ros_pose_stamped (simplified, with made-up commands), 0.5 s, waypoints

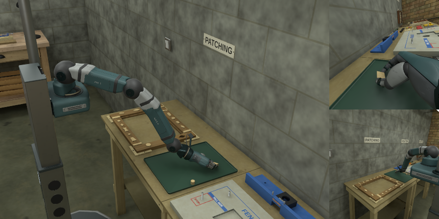R 662 -440 23, 80 6 -60, 7 -100 0, 10, tips 17 29 124, 16 65 125, 7 44 68. Base. Camera -216 -1594 1073, 41 79 -46, 89 -45 0
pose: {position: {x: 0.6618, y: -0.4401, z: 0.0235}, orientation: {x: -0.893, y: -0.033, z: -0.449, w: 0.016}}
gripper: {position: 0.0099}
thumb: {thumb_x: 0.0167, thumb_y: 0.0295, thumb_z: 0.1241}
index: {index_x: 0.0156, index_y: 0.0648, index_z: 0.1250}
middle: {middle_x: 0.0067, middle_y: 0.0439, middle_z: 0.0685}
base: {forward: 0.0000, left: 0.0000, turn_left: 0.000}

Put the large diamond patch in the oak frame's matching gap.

pose: {position: {x: 0.6615, y: -0.4399, z: 0.0442}, orientation: {x: -0.891, y: -0.031, z: -0.453, w: 0.015}}
gripper: {position: 0.0000}
thumb: {thumb_x: 0.0157, thumb_y: 0.0335, thumb_z: 0.1230}
index: {index_x: 0.0151, index_y: 0.0615, index_z: 0.1245}
middle: {middle_x: 0.0066, middle_y: 0.0439, middle_z: 0.0687}
